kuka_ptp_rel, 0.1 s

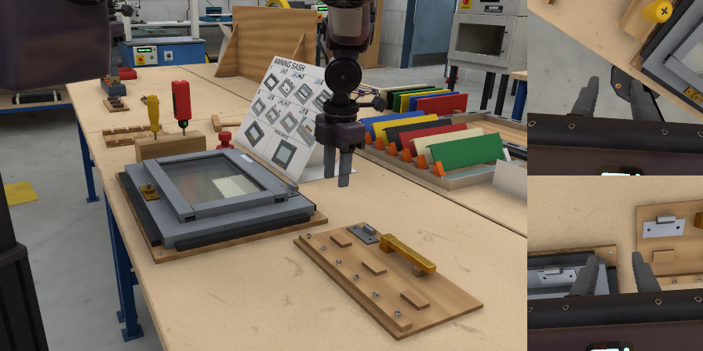R joints 88 72 -109 99 -69 -4 -34, 427 -395 105, 0 0 -100, -50 -86 0, 41. L joints 129 59 -124 127 -79 15 -27, 384 245 268, 0 0 -100, -1 -100 0, 40. Torso joints 850. Base. Camera -361 -764 452, 76 53 -37, 57 -82 0

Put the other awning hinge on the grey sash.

R: PTP_REL {A1 -0.52, A2 1.76, A3 0.00, A4 -2.22, A5 0.61, A6 0.73, A7 -3.85}
L: PTP_REL {A1 -0.02, A2 -0.03, A3 0.00, A4 -0.05, A5 0.01, A6 0.01, A7 -0.02}
